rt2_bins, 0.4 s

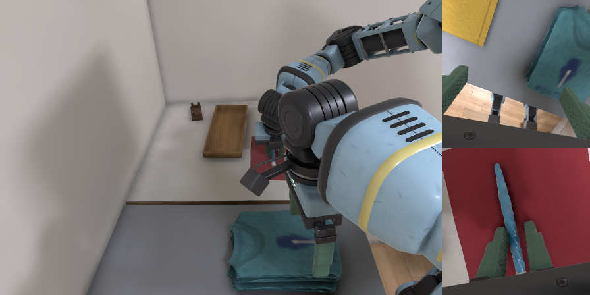R 412 -426 16, -7 -35 -93, -98 19 0, 22. L 483 92 229, 0 0 -100, 0 -100 0, 110. Base. Camera 621 465 656, -5 -83 -56, -99 11 -8

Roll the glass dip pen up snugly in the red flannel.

0 138 125 149 142 126 128 205 128 128 128 128 128 128 0 128 128 128
